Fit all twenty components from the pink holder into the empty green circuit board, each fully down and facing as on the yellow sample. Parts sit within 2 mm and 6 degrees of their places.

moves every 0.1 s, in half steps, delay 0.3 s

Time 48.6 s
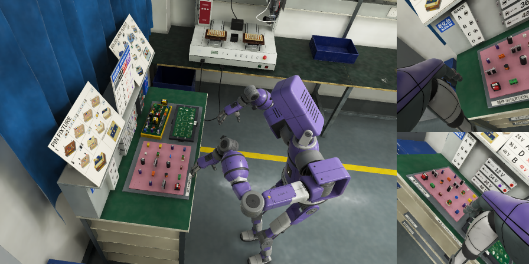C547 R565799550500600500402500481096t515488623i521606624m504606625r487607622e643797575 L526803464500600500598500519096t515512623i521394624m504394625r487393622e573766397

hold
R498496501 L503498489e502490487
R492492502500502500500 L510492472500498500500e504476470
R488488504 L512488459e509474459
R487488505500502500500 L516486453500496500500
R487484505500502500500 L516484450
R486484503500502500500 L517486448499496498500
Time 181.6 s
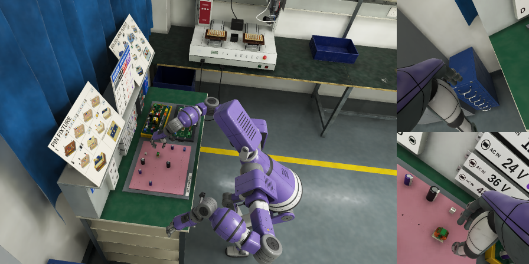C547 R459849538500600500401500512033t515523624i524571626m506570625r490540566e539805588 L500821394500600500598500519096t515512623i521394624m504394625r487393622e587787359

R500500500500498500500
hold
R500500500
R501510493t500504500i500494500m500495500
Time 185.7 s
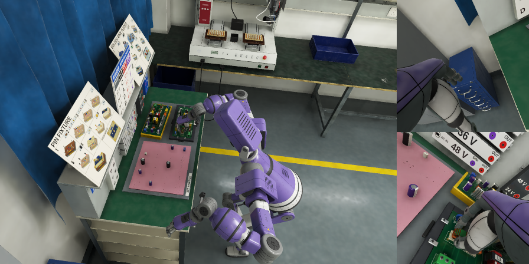C547 R495854580501600500401501512010t515532624i524556626m506557625r490542556e587804609 L500821394500600500598500519096t515512623i521394624m504394625r487393622e587787359

R500508500
R500512500
R500510500
R500506500
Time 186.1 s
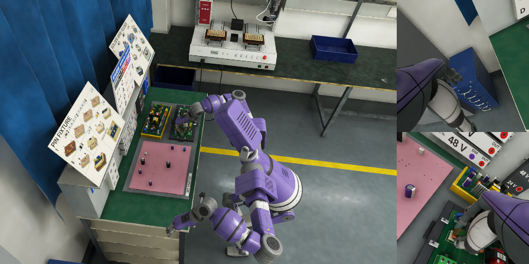C547 R494855580506600496402507517010t515532624i524556626m506557625r490542556e584805609 L500821394500600500598500519096t515512623i521394624m504394625r487393622e587787359

hold
hold
Rt502509497i499495498m500497498r500501500
Rt501503499i500498499m500499499
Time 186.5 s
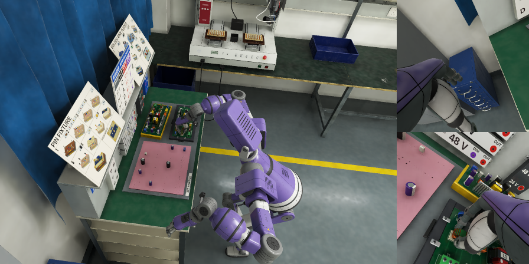C547 R494857580506600497402507517010t515532624i524556626m506557625r490542556e584805609 L500821394500600500598500519096t515512623i521394624m504394625r487393622e587787359

Rt500499500i500501500m500501500r500499500
Rt500499500i500501500m500501500r500499500
Rt500498500i500502500m500502500
Rt500498500i500502500m500502500
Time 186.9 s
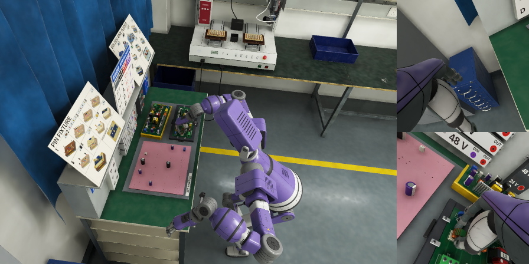C547 R494857580506600497402507517011t515531624i524557626m506558625r490543556e584805609 L500821394500600500598500519096t515512623i521394624m504394625r487393622e587787359

Rt500495500i499507500m500506500r500500502
Rt500497500i499508500r500499505
Rt500499500i500506499m500504500r500499507
Rt500501500
Rr500499505
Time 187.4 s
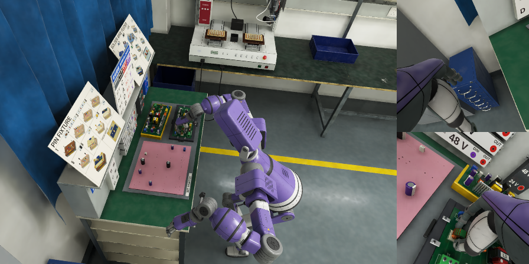C547 R494857580506600497402507517021t515527624i524562626m506563625r490542557e584805609 L500821394500600500598500519096t515512623i521394624m504394625r487393622e587787359

R500492500i500499500
R500482500i500499500
R500472500r500500501
R500468500
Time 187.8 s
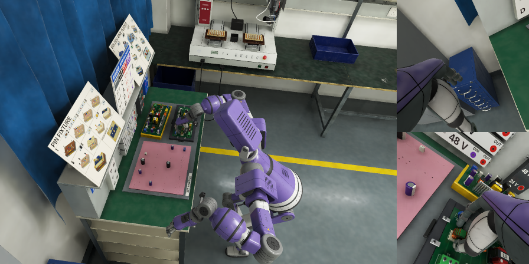C547 R494857580506600497402507517024t515527624i524566625m506565625r490540564e584805609 L500821394500600500598500519096t515512623i521394624m504394625r487393622e587787359

R500480500
R500494500
hold
hold
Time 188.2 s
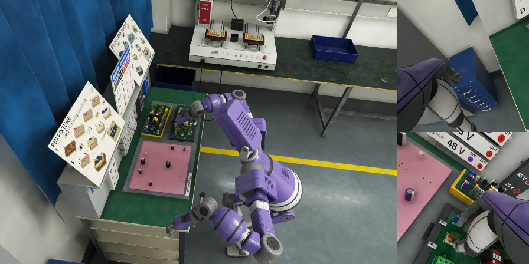C547 R494851580506600497402506517023t515527624i524565625m507565625r490540566e584804609 L500821394500600500598500519096t515512623i521394624m504394625r487393622e587787359

R501490490t500496500i500505500m500505500
R505480476
R510480453501498502500
R514490435502496503500
R518498421504494507500e481496499
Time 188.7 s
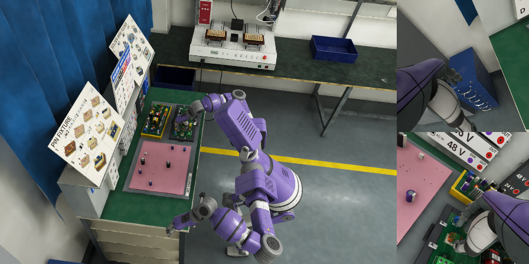C547 R494850578506600497402507517028t515526624i524568625m507568625r490540566e584804609 L500821394500600500598500519096t515512623i521394624m504394625r487393622e587787359

R519504411504494507500
R519510419503494505500
R515518432502496503500
R511524457
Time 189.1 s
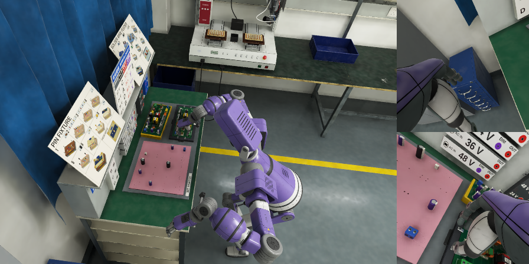C547 R498848564502600499401502513032t514524624i524570625m507570625r490540566e581804609 L500821394500600500598500519096t515512623i521394624m504394625r487393622e587787359

R507528476
R502518492
hold
hold
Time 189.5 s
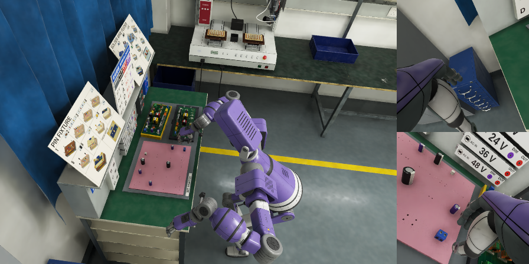C547 R500852552500600500401500512032t514524624i524570625m507570625r490540566e574805607 L500821394500600500598500519096t515512623i521394624m504394625r487393622e587787359

hold
R499518487t501506500i500496500m500495500
R496534472
R497538474i500496500m500495500
R498530485t500504500i500496500m500495500e483504494
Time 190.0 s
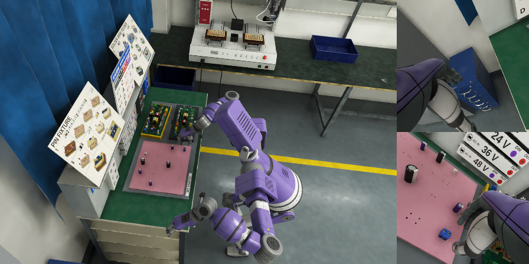C547 R500853551500600500401500511032t514524624i524570625m507570625r490540566e574806607 L500821394500600500598500519096t515512623i521394624m504394625r487393622e587787359

R501516493t500504500i500496500m500495500
Ri500496500m500495500
Rt500504500i500496500m500495500
Rt500504500i500496500m500495500
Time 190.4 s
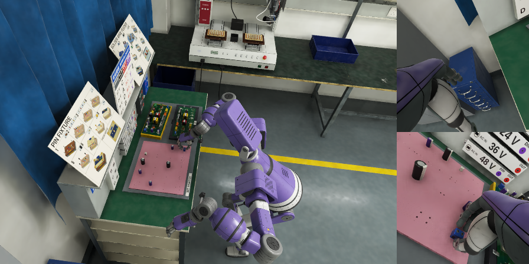C547 R500860547500600500401500511020t515530624i524565625m507564625r490540566e569808606 L500821394500600500598500519096t515512623i521394624m504394625r487393622e587787359

Rt499502500i500496500m500499500
Ri499500500m500498499
R500502500t500506498i499498499m499496498r500500499
R500500500t501511496i499497498m499494497r500500497
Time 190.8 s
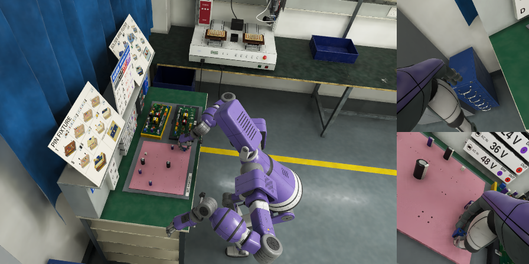C547 R500861546500600500401500511012t516533625i524561625m507559626r490540566e569808605 L500821394500600500598500519096t515512623i521394624m504394625r487393622e587787359

R500488500t501512496i499495498m499493497
R499472503r500500497
R503456517r500500497
R504446537
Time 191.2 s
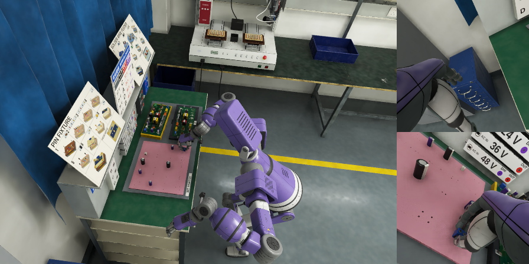C547 R500861546500600500401500511010t515534624i523560625m506559625r490540565e569808605 L500821394500600500598500519096t515512623i521394624m504394625r487393622e587787359

R509454566r500500497
R514468591
R516482606r500501497
R515492609
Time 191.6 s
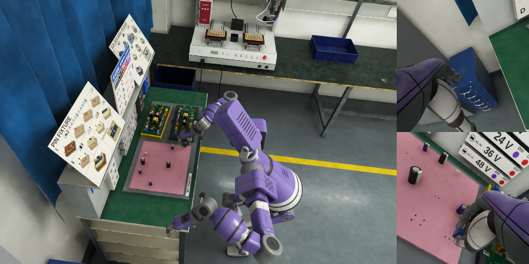C547 R500852550500600500401500511010t515535624i523560625m506558625r490540561e573805607 L500821394500600500598500519096t515512623i521394624m504394625r487393622e587787359

R514498611
R516498610r500501499
R517498608
R517496612e551500497
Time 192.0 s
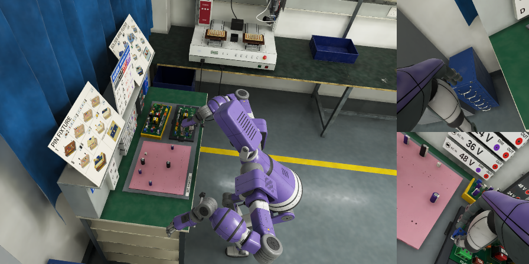C547 R503848571500600500401500511010t515535624i523560625m506558625r490541558e591803610 L500821394500600500598500519096t515512623i521394624m504394625r487393622e587787359

R515496609t500510497r500501499e537504496
R514498607e523502496
R516498610e517502497
R515498609
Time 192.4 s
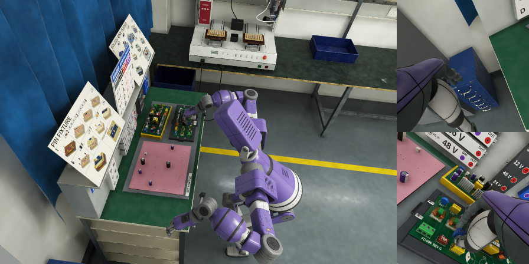C547 R507847595500600500401500511010t515535624i523560625m506558625r490542557e604802609 L500821394500600500598500519096t515512623i521394624m504394625r487393622e587787359

R517500612
R516504606
R513514593
R509528577
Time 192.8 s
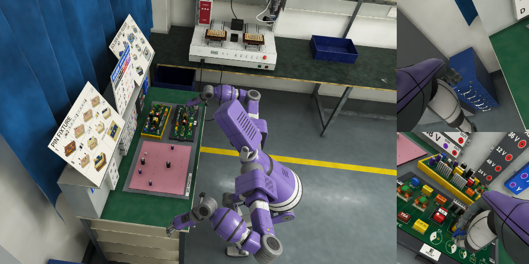C547 R510847618500600500401500511010t515535624i523560625m506558625r490543556e608803608 L500821394500600500598500519096t515512623i521394624m504394625r487393622e587787359

R506538547
R503538521
R501524506
hold
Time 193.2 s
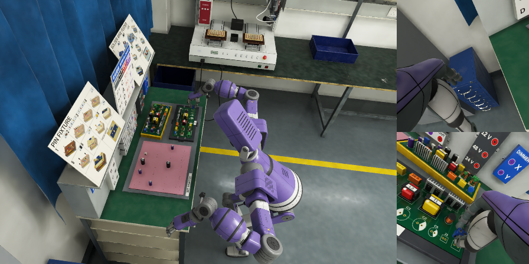C547 R513850638500600500401500511010t515535624i523560625m506558625r490543556e605803609 L500821394500600500598500519096t515512623i521394624m504394625r487393622e587787359

hold
hold
R499502498501494502500
R500504500501488502500
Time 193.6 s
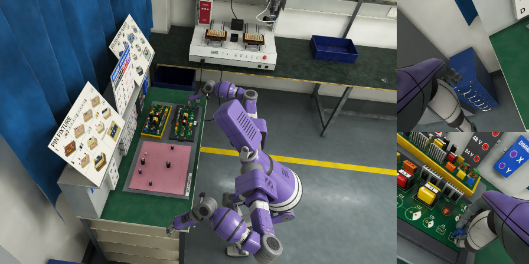C547 R513855641500600500401500511010t515535624i523560625m506558625r490543556e604803609 L500821394500600500598500519096t515512623i521394624m504394625r487393622e587787359

R502506499501486502500
R501506497501488502500
R500506500501492502500
R500508500
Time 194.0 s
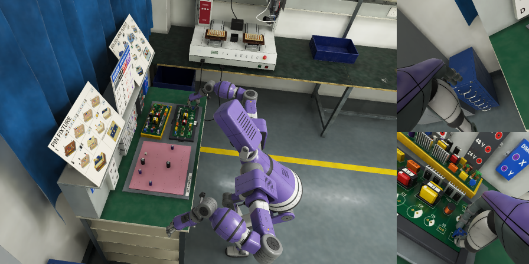C547 R513856641499600501400499506010t515535624i523560625m506558625r490543556e604803609 L500821394500600500598500519096t515512623i521394624m504394625r487393622e587787359

R500510500
R500510500
R500506500
Rt499510497
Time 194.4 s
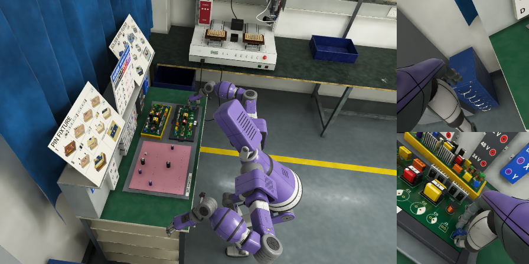C547 R513857641498600501400498501010t515535624i523560625m506558625r490543556e603803609 L500821394500600500598500519096t515512623i521394624m504394625r487393622e587787359

hold
hold
hold
hold
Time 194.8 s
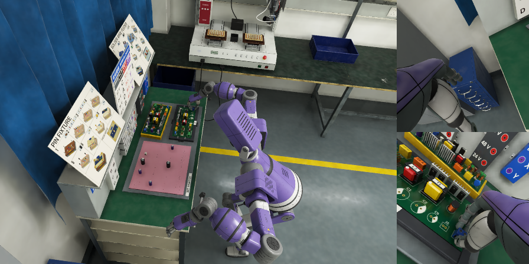C547 R513858641498600501400498501010t515535624i523560625m506558625r490543556e603803609 L500821394500600500598500519096t515512623i521394624m504394625r487393622e587787359

R501504502
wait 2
Rt499508498i500497499m500496498
Rt500503500i500499500m500498500
Rt500499500i500501500m500501500
Rt500499500i500501500m500501500
Rt500498500i500502500m500502500
Rt500498500i500503500m500502500
Rt500497500i500503500m500503500
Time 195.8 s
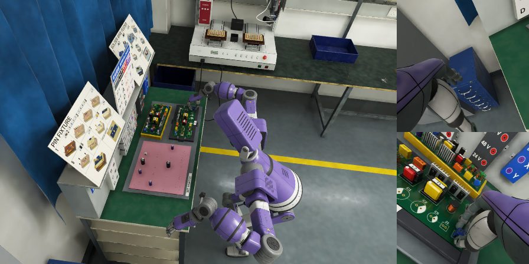C547 R513858641498600501400498501012t515533625i523561625m506560626r490543556e603803609 L500821394500600500598500519096t515512623i521394624m504394625r487393622e587787359

Rt500497500m500504500r500499503
Rr500499505
Rt500498500r500499505
R500498500r500499506
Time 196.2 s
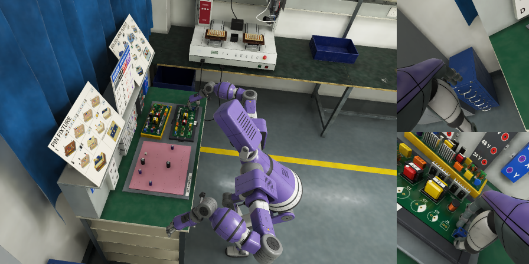C547 R513859641498600501400498501018t515531625i523564625m506562626r490543556e603803609 L500821394500600500598500519096t515512623i521394624m504394625r487393622e587787359

R500492500r500499505
R500482500r500499504
R502476499
R500472500
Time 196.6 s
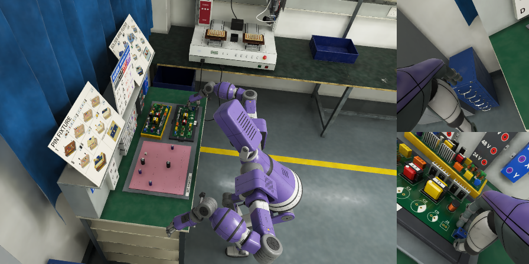C547 R513859641498600501400498501021t514529624i523565625m506565626r490541563e603803609 L500821394500600500598500519096t515512623i521394624m504394625r487393622e587787359

R500482500
hold
hold
Ri500501501
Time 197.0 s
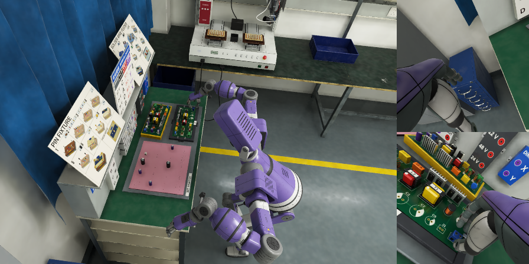C547 R513854641498600501400498501022t514528624i523565625m506565626r490540566e604803609 L500821394500600500598500519096t515512623i521394624m504394625r487393622e587787359

Rt500496501i500506502m500497497
Rt500484502i498519503m499485485
Rt500471501i497531500m499479468
Rt501467498i495531497m501484457
Rt501475497i495521496m501493470
Ri495510497m501499486
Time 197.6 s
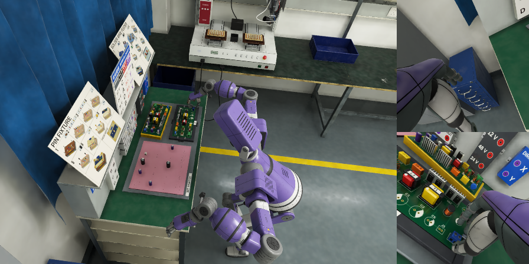C547 R513853641498600501400498501033t514519626i523578628m505554615r490540566e604803609 L500821394500600500598500519096t515512623i521394624m504394625r487393622e587787359

Rm500500495
Rm500501496
R499496498t499506501i499497501
R496486489t500512501i500492502m500501498
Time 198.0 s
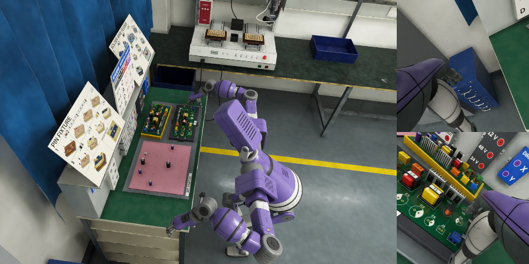C547 R513853641498600501400498501070t515489623i516606624m506542578r490540566e604803609 L500821394500600500598500519096t515512623i521394624m504394625r487393622e587787359

R490474474t500515501i500489502
R480474447t500512500i500488500
R469482424500502500500t500512500i500489500
R464490408t500513500i500490500e495504503
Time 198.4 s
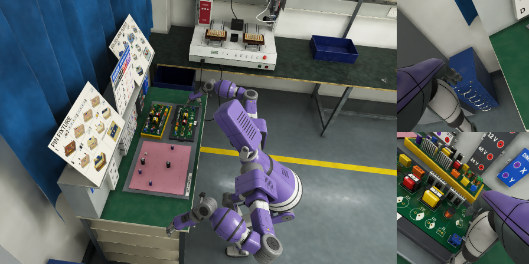C547 R513852639498600501400498501059t515498624i515600625m506544574r490540566e604803609 L500821394500600500598500519096t515512623i521394624m504394625r487393622e587787359

R461494398t500514500i500488500e486506503
R459494394500502500500i500489500
R458496393t500502500i500489500
R458498393497502499500t500501500i500495500
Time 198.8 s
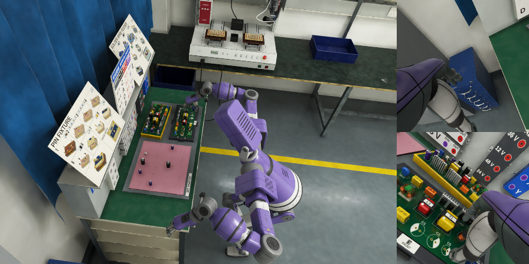C547 R506848623499600501400498502036t515513625i515585626m506544574r490540566e604802609 L500821394500600500598500519096t515512623i521394624m504394625r487393622e587787359

R459496397t500499500
R459498394t500505499i500494499m500500499r500500499
R459496394500502500500t500501500i500498500m500500501r500500501
R459496394t500503500i500496500m501500500r500501500
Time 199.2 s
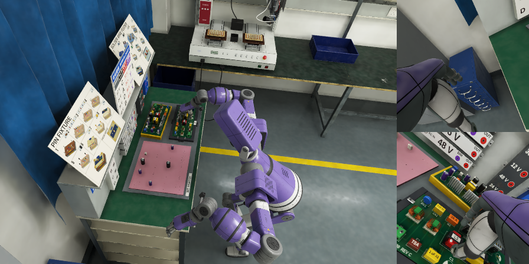C547 R498847600499600501400499503025t515519625i515574626m506544574r490540566e598803609 L500821394500600500598500519096t515512623i521394624m504394625r487393622e587787359

R458496395500502500500t500499500i500502500m500500501r500500501e416498490
R460498396499504498500
R459494394t500499500
R459496394500502500500
